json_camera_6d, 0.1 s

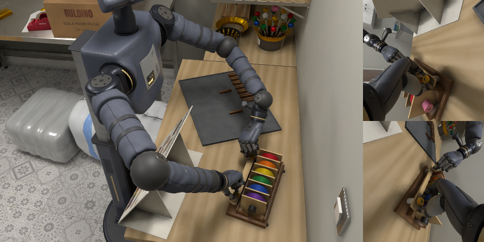R 194 261 1289, 46 73 51, 33 -67 67, 11, tips 13 27 124, 16 63 125, 7 43 67, -9 40 59, -21 40 53. L 280 133 1418, 29 89 36, 81 -43 39, 10, tips 15 -30 124, 15 -66 126, 6 -43 67, -9 -40 59, -21 -40 53. Base. Camera 1170, -4 -72 -69
{"right": {"position": [0.194, 0.261, 1.289], "rotation": [-0.824, 0.139, 0.549, 0.330, -0.670, 0.665], "gripper": 0.011, "thumb": [0.013, 0.027, 0.124], "index": [0.016, 0.063, 0.125], "middle": [0.007, 0.043, 0.067], "ring": [-0.009, 0.040, 0.059], "little": [-0.021, 0.040, 0.053]}, "left": {"position": [0.280, 0.133, 1.418], "rotation": [-0.503, -0.175, 0.846, 0.813, -0.428, 0.395], "gripper": 0.010, "thumb": [0.015, -0.030, 0.124], "index": [0.015, -0.066, 0.126], "middle": [0.006, -0.043, 0.067], "ring": [-0.009, -0.040, 0.059], "little": [-0.021, -0.040, 0.053]}, "base": [0.000, 0.000, 0.000]}

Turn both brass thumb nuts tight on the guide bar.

{"right": {"position": [0.194, 0.259, 1.290], "rotation": [-0.851, 0.202, 0.485, 0.230, -0.687, 0.689], "gripper": 0.015, "thumb": [0.014, 0.024, 0.124], "index": [0.016, 0.066, 0.125], "middle": [0.007, 0.044, 0.069], "ring": [-0.009, 0.040, 0.060], "little": [-0.021, 0.040, 0.054]}, "left": {"position": [0.280, 0.133, 1.418], "rotation": [-0.614, -0.116, 0.781, 0.712, -0.509, 0.484], "gripper": 0.013, "thumb": [0.015, -0.027, 0.124], "index": [0.015, -0.068, 0.126], "middle": [0.006, -0.044, 0.068], "ring": [-0.009, -0.040, 0.060], "little": [-0.021, -0.040, 0.054]}, "base": [0.000, 0.000, 0.000]}
